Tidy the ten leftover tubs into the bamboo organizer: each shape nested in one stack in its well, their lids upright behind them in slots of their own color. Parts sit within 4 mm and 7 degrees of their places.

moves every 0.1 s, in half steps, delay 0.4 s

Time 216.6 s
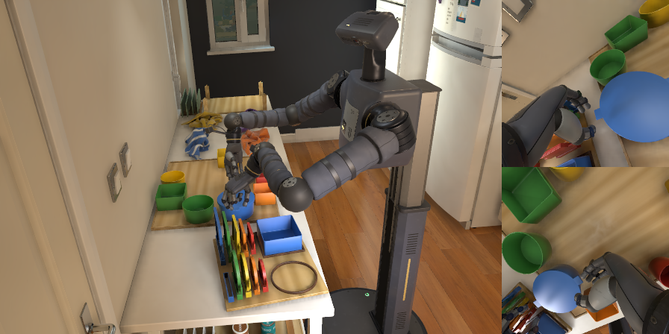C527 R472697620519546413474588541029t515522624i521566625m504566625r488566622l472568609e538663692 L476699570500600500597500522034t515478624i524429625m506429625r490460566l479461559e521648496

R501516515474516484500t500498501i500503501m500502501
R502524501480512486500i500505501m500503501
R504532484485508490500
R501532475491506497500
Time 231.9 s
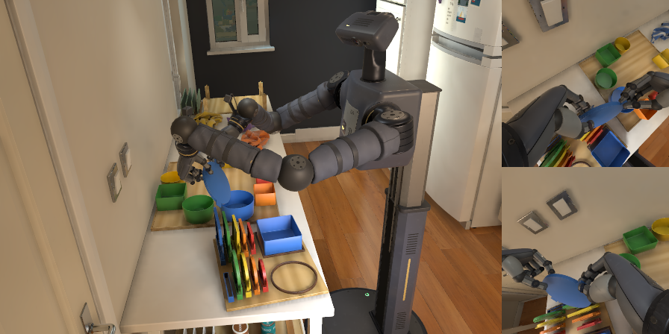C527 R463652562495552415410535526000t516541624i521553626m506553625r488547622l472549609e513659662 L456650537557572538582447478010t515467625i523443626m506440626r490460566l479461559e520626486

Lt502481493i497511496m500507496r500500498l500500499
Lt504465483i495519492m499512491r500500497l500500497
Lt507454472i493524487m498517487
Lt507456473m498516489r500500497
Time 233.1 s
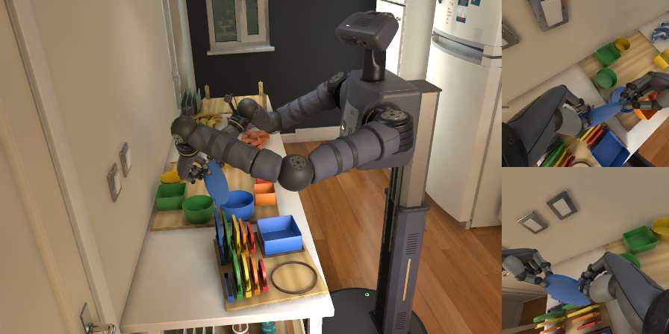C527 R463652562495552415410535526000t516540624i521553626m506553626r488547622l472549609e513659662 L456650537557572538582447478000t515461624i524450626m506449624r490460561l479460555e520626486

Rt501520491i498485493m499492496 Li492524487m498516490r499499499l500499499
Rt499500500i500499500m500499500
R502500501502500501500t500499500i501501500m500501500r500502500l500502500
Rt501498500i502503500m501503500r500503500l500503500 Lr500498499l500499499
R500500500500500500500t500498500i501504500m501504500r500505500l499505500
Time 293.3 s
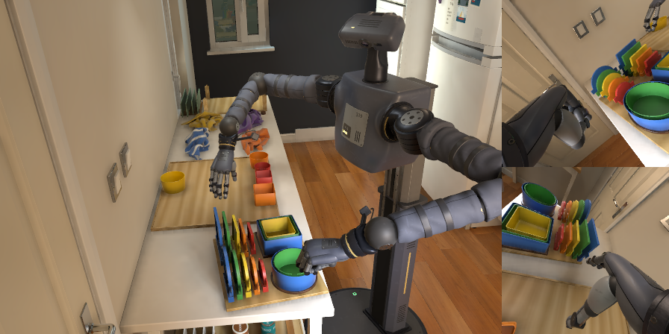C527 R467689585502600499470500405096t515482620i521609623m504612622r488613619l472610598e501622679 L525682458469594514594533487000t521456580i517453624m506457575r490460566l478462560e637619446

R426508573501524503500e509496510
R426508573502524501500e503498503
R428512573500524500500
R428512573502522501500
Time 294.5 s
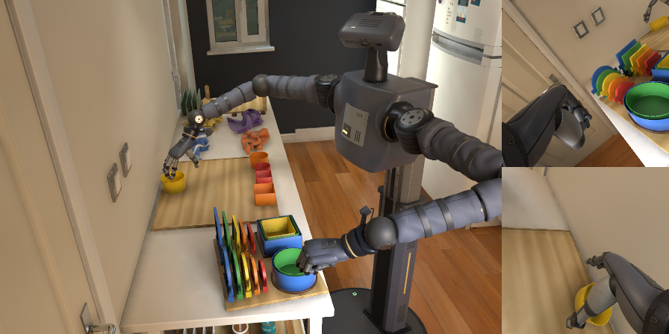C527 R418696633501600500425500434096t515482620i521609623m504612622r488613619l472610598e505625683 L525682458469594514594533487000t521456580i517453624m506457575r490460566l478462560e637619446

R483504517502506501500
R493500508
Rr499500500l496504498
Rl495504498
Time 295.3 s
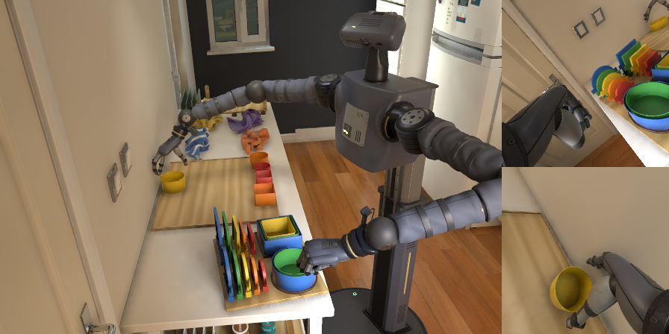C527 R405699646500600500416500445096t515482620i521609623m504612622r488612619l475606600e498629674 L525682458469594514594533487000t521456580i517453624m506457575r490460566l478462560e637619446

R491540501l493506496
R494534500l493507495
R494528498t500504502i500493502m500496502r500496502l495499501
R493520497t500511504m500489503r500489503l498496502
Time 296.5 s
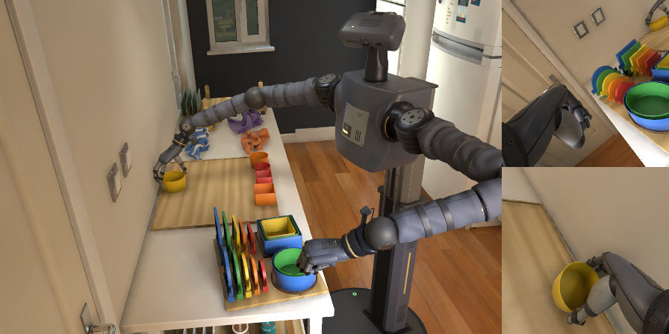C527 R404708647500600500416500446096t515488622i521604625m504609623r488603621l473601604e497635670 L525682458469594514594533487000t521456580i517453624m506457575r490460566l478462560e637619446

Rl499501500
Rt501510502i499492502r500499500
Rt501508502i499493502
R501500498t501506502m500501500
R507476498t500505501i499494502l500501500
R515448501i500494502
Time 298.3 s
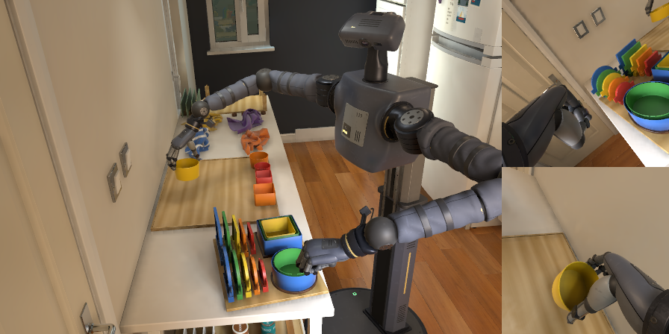C527 R425686630500600500421500439096t515488623i521601625m504601626r488595621l473594607e509620687 L525682458469594514594533487000t521456580i517453624m506457575r490460566l478462560e637619446

R571492418500488500500i500487502
R570494420498488499500
R570494420498490499500e477496476
R570494420500490500500e471494468
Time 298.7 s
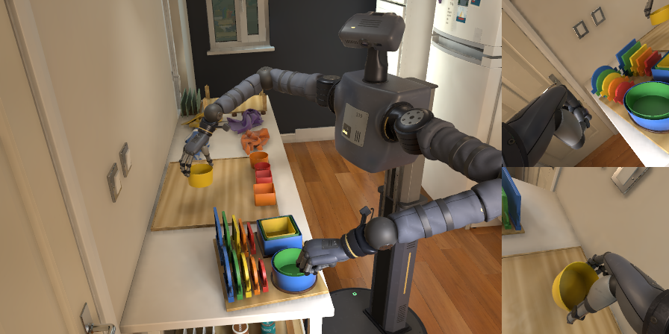C527 R441684612500600500426500433096t515488623i521601625m504601626r488595621l473594607e509619688 L525682458469594514594533487000t521456580i517453624m506457575r490460566l478462560e637619446

R571494418500488500500e467496462
R571494418501488498500
R571492418501488498500
R572492420498488499500
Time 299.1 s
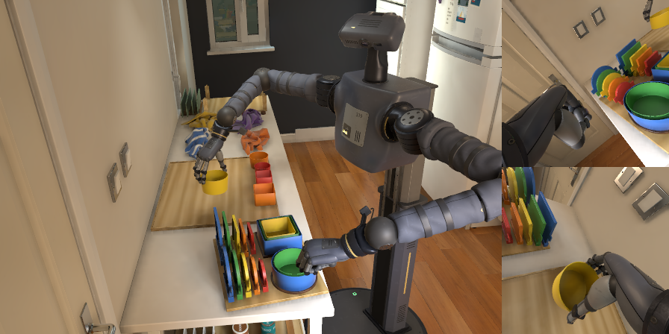C527 R456683594500600500432500427096t515488623i521601625m504601626r488595621l473594607e505619684 L525682458469594514594533487000t521456580i517453624m506457575r490460566l478462560e637619446

R570494420498488499500t501514504i499486502m500498500
R570494420500490500500e460498425
R571494418500490500500e459494414
R570494415500488500500
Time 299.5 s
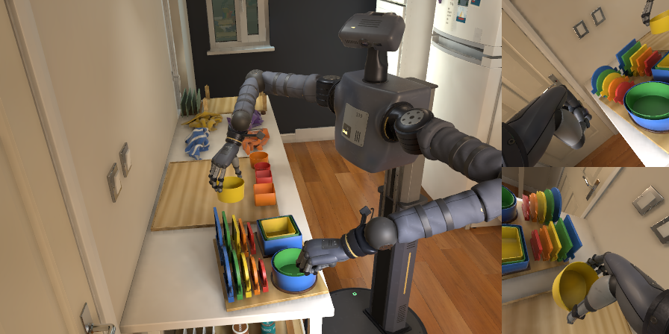C527 R472681576500600500439500421096t515488623i521601625m504601626r488595621l473594607e498618674 L525682458469594514594533487000t521456580i517453624m506457575r490460566l478462560e637619446

R564498413500488500500
R561500412500488500500
R557502410498488499500
R554506407498490499500e490508394
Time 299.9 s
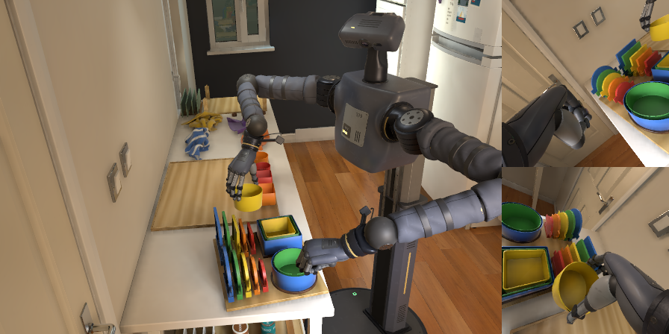C527 R487680559500600500445500416096t516488623i521600625m504600626r488595621l473594607e490618658 L525682458469594514594533487000t521456580i517453624m506457575r490460566l478462560e637619446

R550510406500490500500e498508390
R544512403500490500500e506510393
R541514400498488499500e512510398
R539512401498488499500e519510403
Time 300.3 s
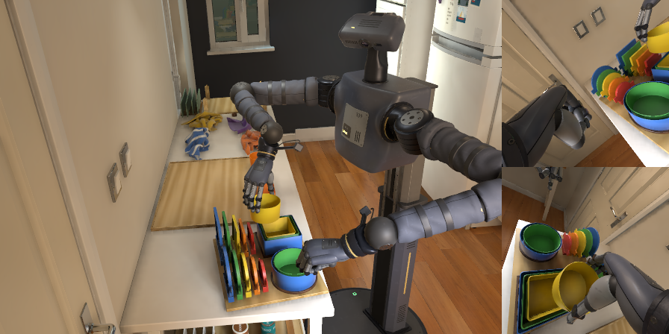C527 R501680539500600500453500412096t516488623i521600625m504600626r488595621l473594607e484621636 L525682458469594514594533487000t521456580i517453624m506457575r490460566l478462560e637619446

R537512405500490500500
R535514411499492502500
R526522437497494501500t499514503
R513526464497496501500
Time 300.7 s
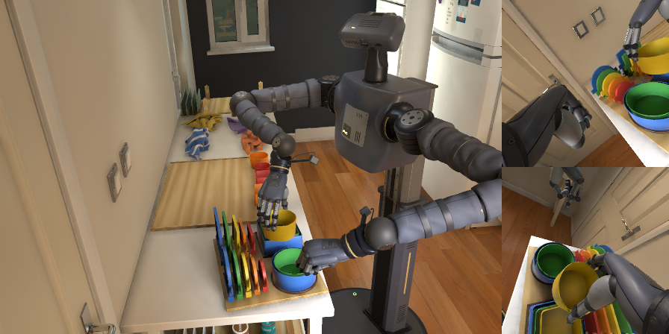C527 R511683518500600500460500408096t516488623i521600625m504600626r488595621l473594607e485623613 L525682458469594514594533487000t521456580i517453624m506457575r490460566l478462560e637620446

R502518488
hold
Rt501515504
hold
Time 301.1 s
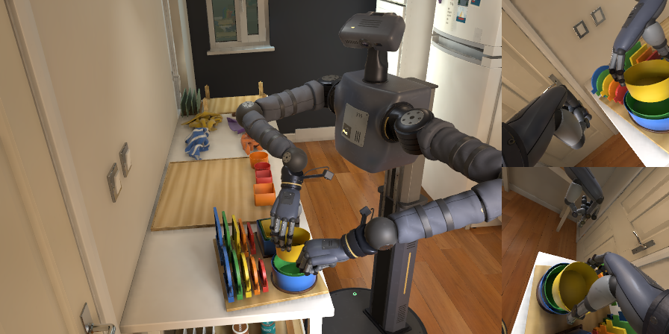C527 R519686499500600501466501406096t516487623i521600625m504600626r488595621l473594607e491626595 L525682458469594514594533487000t521456580i517453624m506457575r490460566l478462560e637619446

R501502498
R503518497506500502500
R506534496511500506500e515522476
R506544496510500508500e519542477
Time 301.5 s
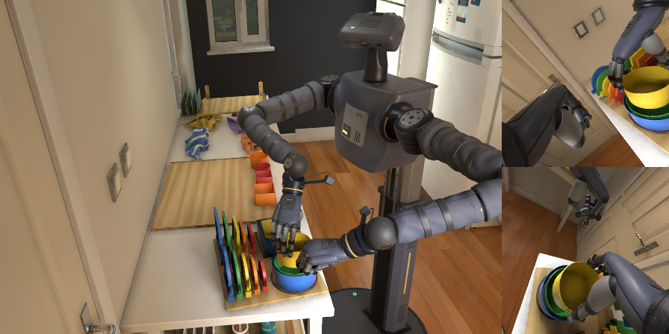C527 R519689498500600500467500406096t514487623i521600625m504600626r488595621l473594607e492628593 L525682458469594514594533487000t521456580i517453624m506457575r490460566l478462560e637619446

R508548496505500508500e518550487
R504540500e511544498
R502528501e508534501
R499512502499500502500e506522502
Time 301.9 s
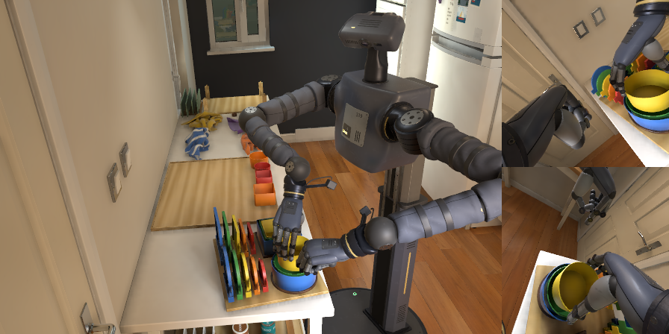C527 R520693497498600504467503406096t515487623i521600625m504600626r488595621l473594607e494630591 L525682458469594514594533487000t521456580i517453624m506457575r490460566l478462560e637619446

R500504500t501511503i499490502e502506501
R500500500t500504501i500497501m500499500l500501500e500500500
Rt500499500i500501500m500501500r500501500
Rt500498499i500502500m500503500r500503500l500502499
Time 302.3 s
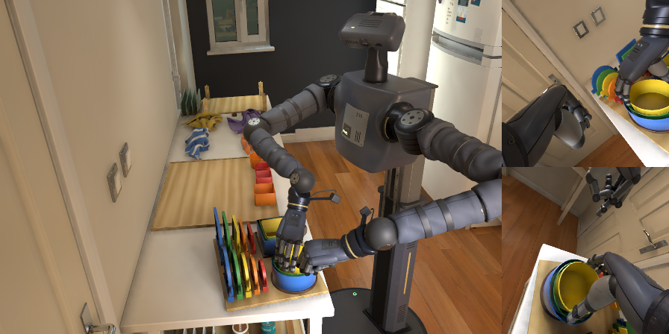C527 R520701497494600506467504406096t515487623i521600625m504600626r488595621l473594607e497639589 L525682458469594514594533487000t521456580i517453624m506457575r490460566l478462560e637619446

Rt500497499i500503500m500504500r500504500l500503499
Rt500496498i500504500m500505500r500505500l500504498
Rt500496498i500508497m500507498r500513498l499511494
Rt500500499i500506497r500512498l500508496
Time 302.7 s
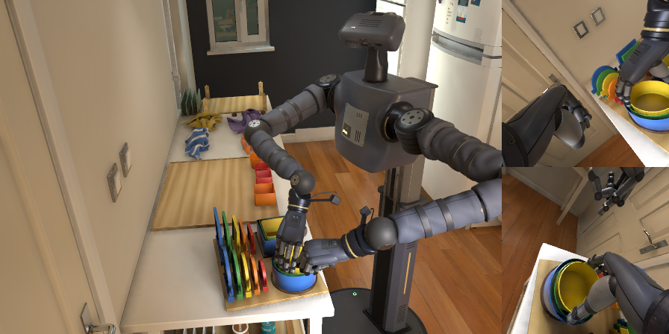C527 R520702497493600506467504406096t515486622i521601625m504600626r488595621l473595607e497640590 L525682458469594514594533487000t521456580i517453624m506457575r490460566l478462560e637619446

Rt500501500i500504498m500504498
Rl500504497
Rl499504498
hold
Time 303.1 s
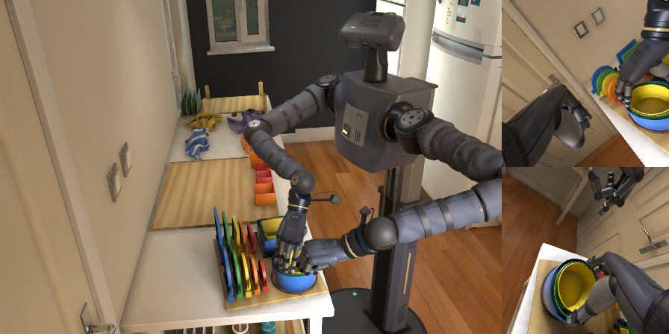C527 R520702497493600506467504406096t515482621i521606624m504606625r488602621l473598605e497640590 L525682458469594514594533487000t521456580i517453624m506457575r490460566l478462560e637619446

R500494500
R499474502500500496500e498510510
R497452507497498490500t500504502i500495502m500496502r500496502l500495503e492510522
R492456538496496492500t500505503m500495502r500495502l500494504
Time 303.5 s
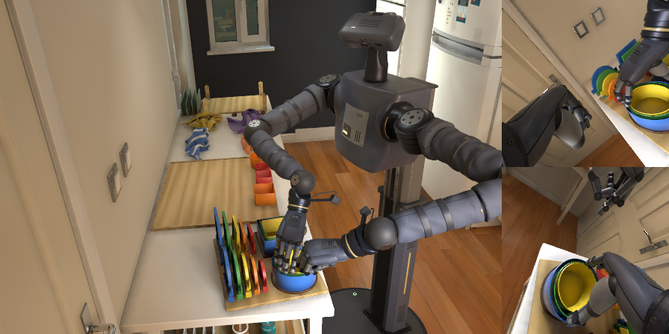C527 R520702497493600506467504406096t515483621i521606624m504610623r488610620l472607600e497640590 L525682458469594514594533487000t521456580i517453624m506457575r490460566l478462560e637619446

R487470570498494495500
R482486594499492497500t500505502m500495501r500496501
R482500604499490497500t500503501i500501499m500499500r500496500l500498501
R482506604499490497500t500507502i501500500m500498500e475494608
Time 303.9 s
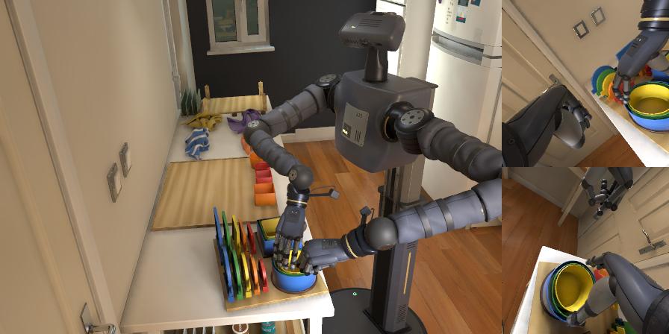C527 R520696497497600505467504406096t515484621i521605624m504609624r488610620l472608600e496642592 L525682458469594514594533487000t521456580i517453624m506457575r490460566l478462560e637619446

R482508604501490498500t500502501i500501500m500498500r500498500
R482506604500490500500t500505501m500499500
R482506604500490500500t500499500i500502499m500498500l500502499
R482508604501490498500t500503501i500501500m500499500l501500500
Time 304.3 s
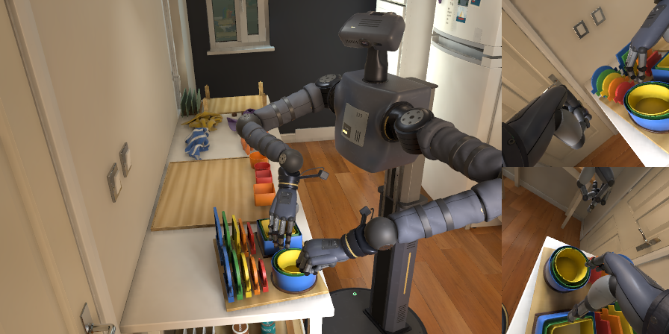C527 R517693515499600503473503404096t515490624i521600626m504604626r488604622l472602604e489641611 L525682458469594514594533487000t521456580i517453624m506457575r490460566l478462560e637619446

R482508604501490498500t500508502i500498501m500498500e516476617
R482506604500490500500t500498500i500501500m500499500l500498501e525470616
R482504604500490500500e537470614
R482506604501490498500m500501500e547472614
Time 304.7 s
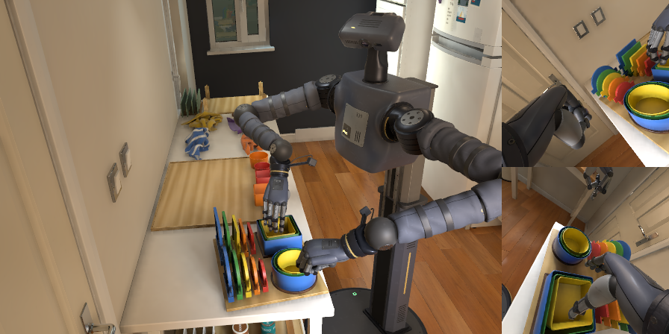C527 R513694538499600502480502402092t515494625i521601626m504602625r488602622l472602604e487639636 L525682458469594514594533487000t521456580i517453624m506457575r490460566l478462560e637619446

R481506602501490498500e555470610
R481506604500490500500e563464600
R481506604500490500500
R482506604498490499500
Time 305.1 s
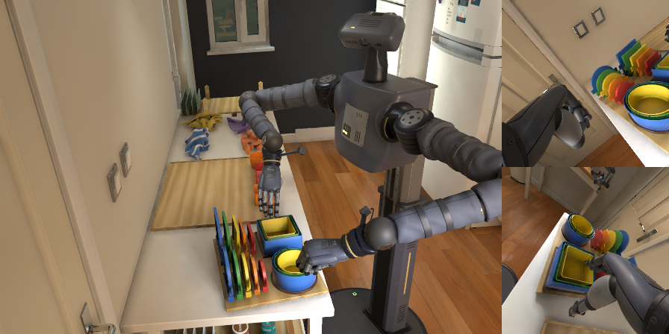C527 R509695561499600502488502401091t515495625i521601626m504601625r488602622l472601604e493634662 L525682458469594514594533487000t521456580i517453624m506457575r490460566l478462560e637619446

R483506603498490499500
R482506600500490500500
R482506594501490498500
R488506572501492498500
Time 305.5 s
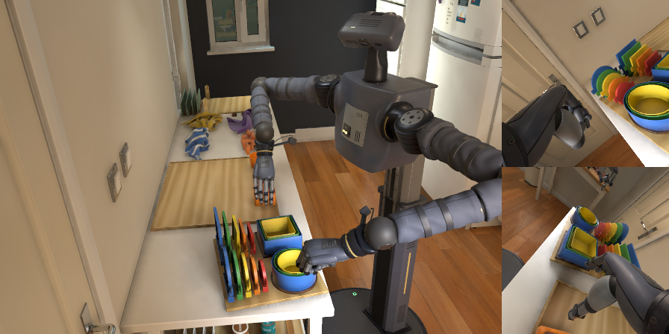C527 R505697584499600501495501400094t515492624i521602626m504602625r488602622l472601604e506627684 L525682458469594514594533487000t521456580i517453624m506457575r490460566l478462560e637619446

R493504548500494500500
R495502524
R497500507
hold
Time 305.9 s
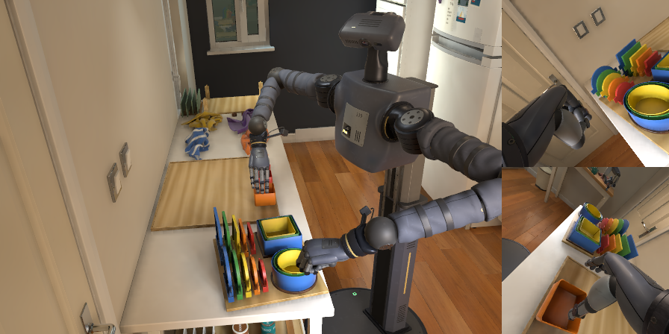C527 R501698605500600500502500400094t515492624i521602626m504602625r488602622l472601604e524622699 L525682458469594514594533487000t521456580i517453624m506457575r490460566l478462560e637619446

hold
hold
R500514500 L495510526500510500500
R499528502 L486520555500520500500
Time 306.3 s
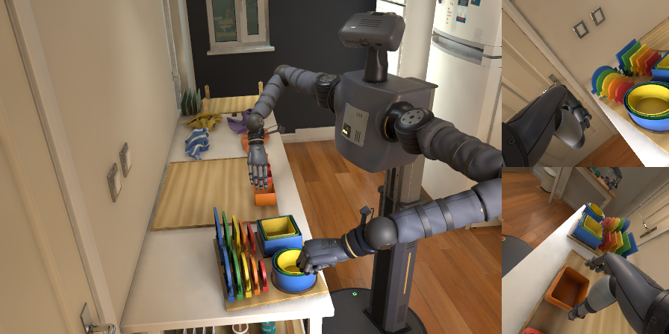C527 R500698612500600499505499400094t515492624i521602626m504602625r488602622l472601604e529621702 L525682458469594514594533487000t521456580i517453624m506457575r490460566l478462560e637619446

R499534502 L480530578500526500500
R499534502500502500500 L475534591500532500500
R500532500 L475536597500534500500
R502526501t500505500i500498500m500496500r500496500l500502499 L474536599500534500500
Rt500511500i500491500m500488500r500488500l500496502 L475536595500534500500e427536494
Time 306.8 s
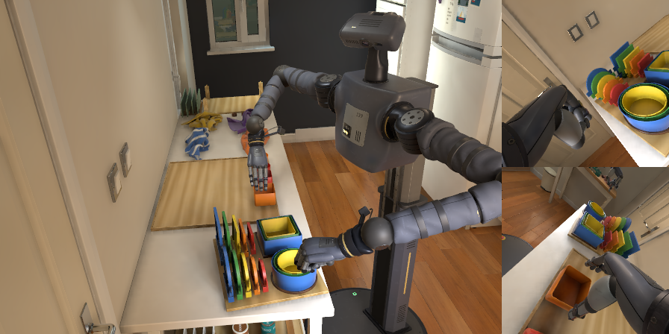C527 R500701612500600500505500400094t515492624i521602626m504602625r488602622l472601604e528622701 L524684464470594516592533480000t521456580i517453624m506457575r490460566l478462560e634621445

R500504500i500490500r500489500 L478536588500532500500
R500500500t500504500i500492500m500495500r500496500 L484534560500522500500
Ri500502500m500501500l500494503 L492538533500512500500
Rt500509501i500501500m501500500 L497538520500506500500
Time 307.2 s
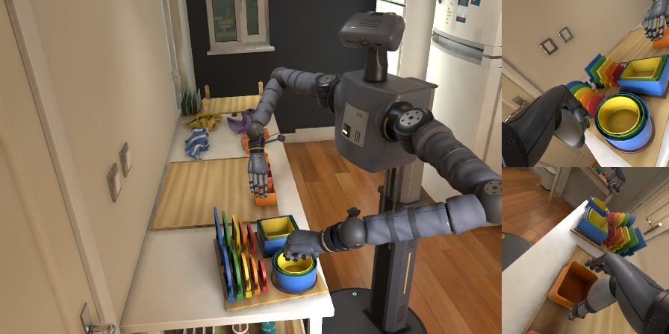C527 R500708612500600500504500400093t515493624i521601626m504601625r488601622l472601604e526623700 L518692484475594523585533458000t521456580i517453624m506457575r490460566l478462560e622629443

Rt500515501i500498500m500498500 L497536518502506501500
Rt500515501i500494501m500495500r500498500 L494526515
L491512512
Ri500493501m500494500l500499500 L489502511
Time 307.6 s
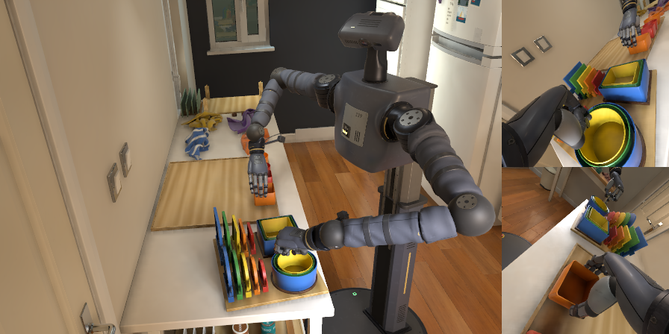C527 R500708612500600499504499400081t515498624i521593626m504593625r488593622l472596606e526623700 L515700498480594527576532444000t521456580i517453624m506457575r490460566l478462560e611635443

L490498509
L494498504
hold
L503502497
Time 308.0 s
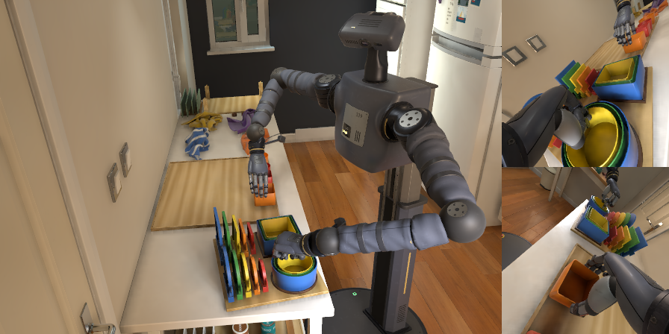C527 R500708612500600500504500400079t515501625i521595626m504595625r488595622l472592608e526623700 L514706502480594528575533442000t521456580i517453624m506457575r490460566l478462560e607640444

L507496494
L507474494
L505450491500498500500
L511444464500488500500
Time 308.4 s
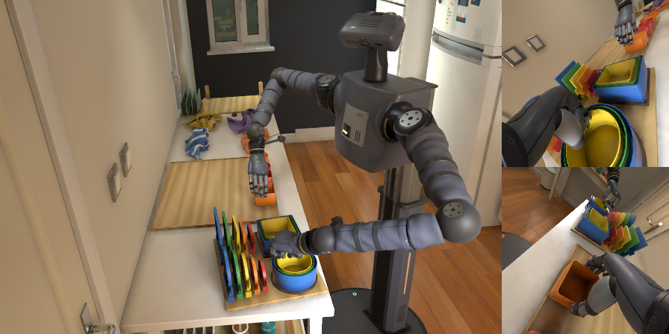C527 R500708612500600500504500400078t515501625i521594626m504594625r487594622l472591608e526623700 L512705503480594528575533442000t521456580i517453624m506457575r490460566l478462560e606640444

L518450434500478500500e558454492
L523458415500472500500e565454497
L526466407500468500500
L527468403500466500500
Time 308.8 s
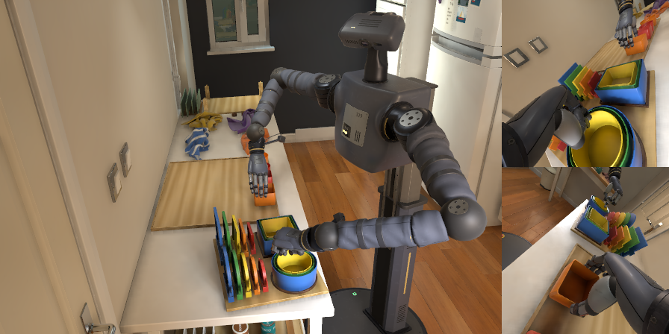C527 R500708612500600500504500400078t515501625i521594626m504594625r487594622l472591608e526623700 L513700501480594528575533443000t521456580i517453624m506457575r490460566l478462560e608637443

L527468405500468500500
L527470410500470500500
L525472415498470499500
L519478432500476500500
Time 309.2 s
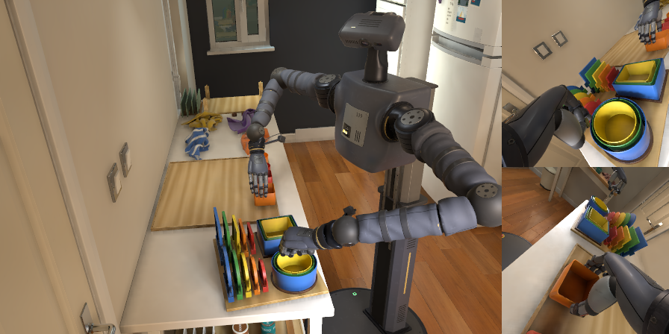C527 R500708612500600500504500400078t515501625i521594626m504594625r487594622l472591608e526623700 L518691484475594523585533459000t521456580i517453624m506457575r490460566l478462560e622628443

L511484453500484500500
L506492477
hold
L500500500
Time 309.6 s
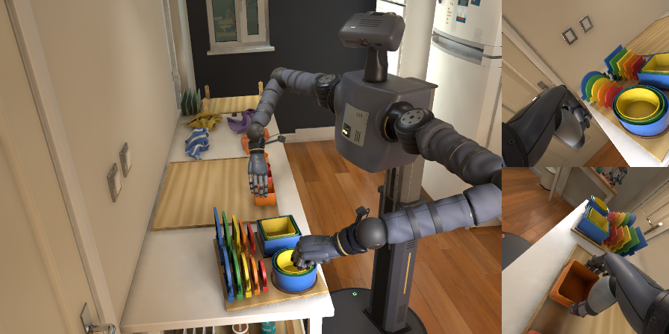C527 R500708612500600500504500400078t515501625i521594626m504594625r487594622l472591608e526623700 L523684464470594516592533480000t521456580i517453624m506457575r490460566l478462560e634621445

hold
R500496500
R500472500
R500442500
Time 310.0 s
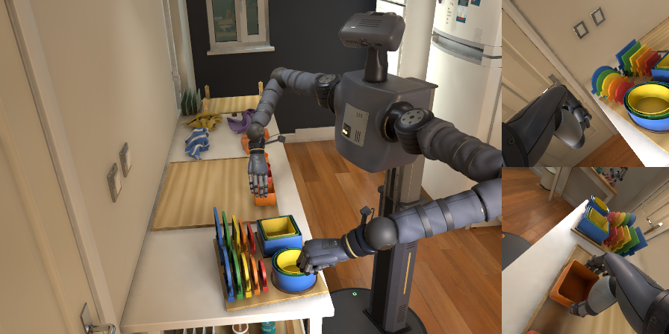C527 R500708612500600500504500400078t515501625i521594626m504594625r487594622l472591608e526623700 L525682458469594514594533487000t521456580i517453624m506457575r490460566l478462560e637619446

R500422500
R502416494
R505430463500498500500
R509452431501496498500
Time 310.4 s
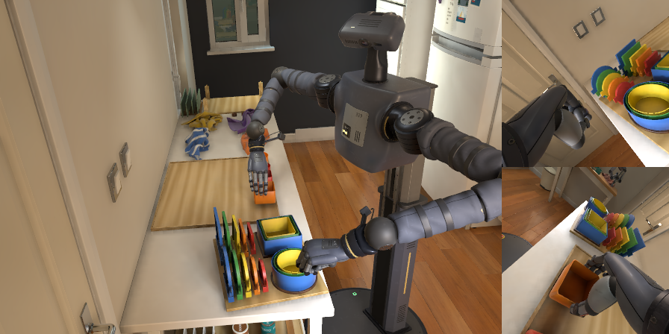C527 R500704612500600500504500400078t515501625i521594626m504594625r487594622l472591608e527623701 L525682458469594514594533487000t521456580i517453624m506457575r490460566l478462560e637619446

R511476406501494498500t499514501i500495501e416508452
R512490393500494500500e403508434
R513496390500494500500e400510418
R517496391500494500500e407510412
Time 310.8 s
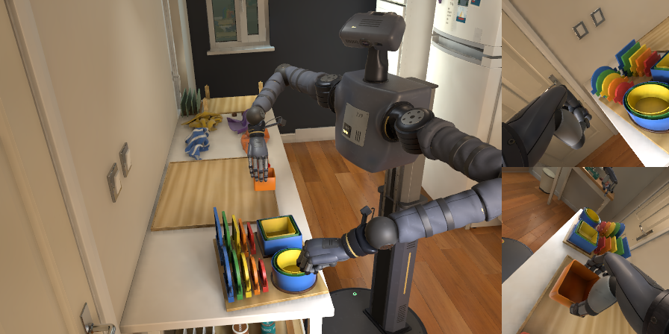C527 R501688607500600500505500400078t515501625i521594626m504594625r487594622l472591608e530620702 L525682458469594514594533486000t521456580i517453624m506457575r490460566l478462560e637619446

R516496393499492502500e415508402
R516496393497492501500e426510396
R515496390498494499500e435512393
R514496392500494500500e445510390
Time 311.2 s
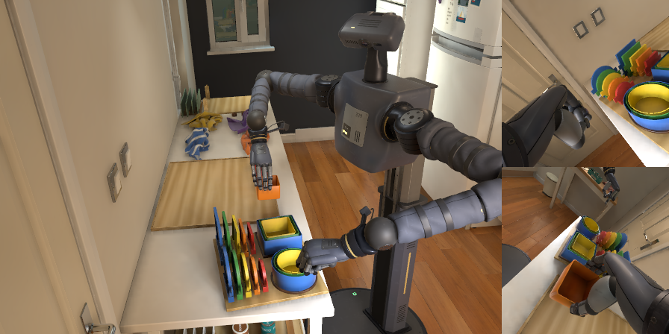C527 R504686584501600500510500400078t515501625i521594626m504594625r487594622l472591608e510622688 L525682458469594514594533486000t521456580i517453624m506457575r490460566l478462560e637619446

R516496395500494500500e456506390
R515496403497494501500e469504395
R511508431497496501500
R506518462
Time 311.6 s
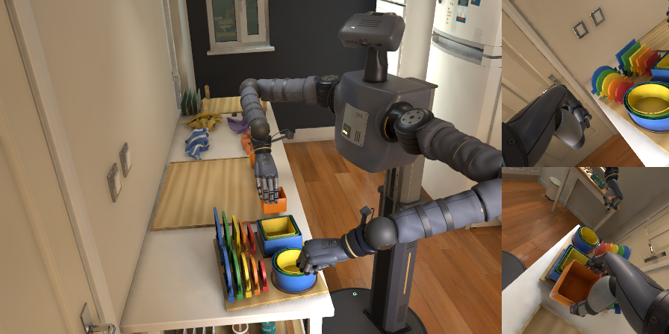C527 R507685561500600500515500401078t515501625i521594626m504594625r487594622l472591608e493624665 L525682458469594514594533486000t521456580i517453624m506457575r490460566l478462560e637619446

R503516486
R500506500500498500500
hold
hold
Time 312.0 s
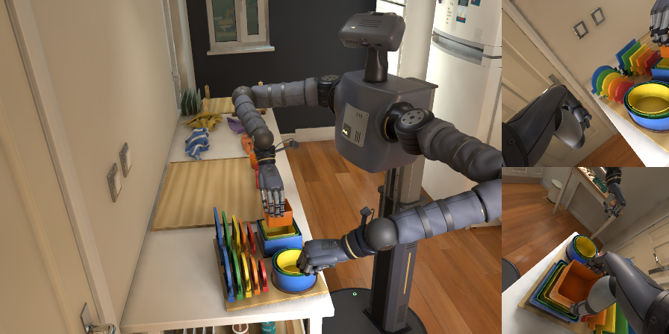C527 R510686543500600500519500402078t515501625i521594626m504594625r487594622l472591608e486626644 L525682458469594514594533487000t521456580i517453624m506457575r490460566l478462560e637619446

R500516500494502504500
R502536501488504508500
R506548502490502509500
R506550502497500509500
